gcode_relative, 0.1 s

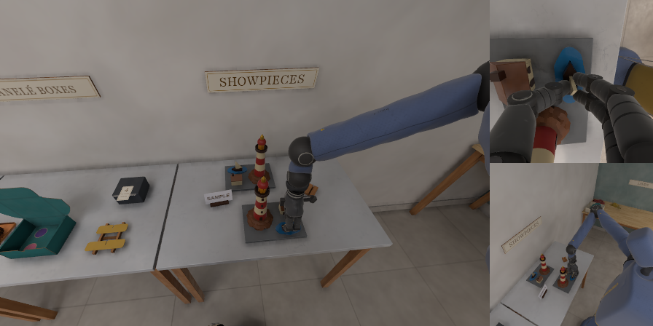R 539 -160 59, -9 -2 -100, -99 -8 9, 1, tips 0 -12 176, 15 11 178, -15 13 178. Base. Camera 139 -1 780, 72 4 -69, 5 -100 0

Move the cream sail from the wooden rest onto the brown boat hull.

G91 G1 X0.0 Y0.0 Z0.0 A0.0 B0.0 C0.0 S1.8
M100 (thumb) 0.0 -2.1 0.1
M100 (index) 0.0 1.9 -0.1
M100 (middle) 0.0 2.0 0.0
